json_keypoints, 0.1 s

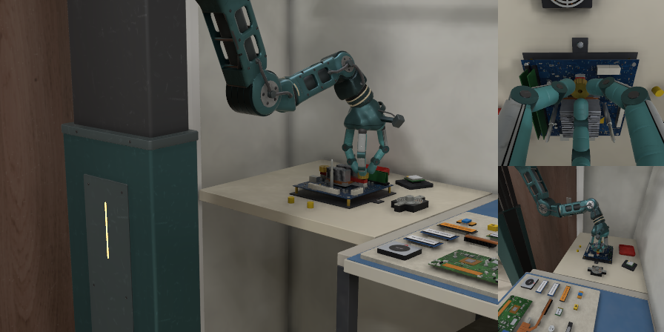R 521 -65 75, 0 0 -100, -83 56 0, 17, tips 0 -17 153, 14 8 153, -15 9 153. Base. Camera -990 -1037 496, 73 64 -23, 66 -75 -1
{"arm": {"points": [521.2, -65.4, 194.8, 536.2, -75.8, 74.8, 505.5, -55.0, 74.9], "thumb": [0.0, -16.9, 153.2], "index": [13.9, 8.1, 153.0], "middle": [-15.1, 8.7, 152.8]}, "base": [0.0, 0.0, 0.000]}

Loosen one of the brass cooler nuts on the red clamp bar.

{"arm": {"points": [521.3, -65.3, 198.7, 533.3, -76.1, 78.8, 510.6, -53.8, 78.7], "thumb": [0.0, -15.9, 152.3], "index": [12.1, 6.7, 152.3], "middle": [-11.0, 6.2, 152.2]}, "base": [-0.1, 0.0, 0.000]}
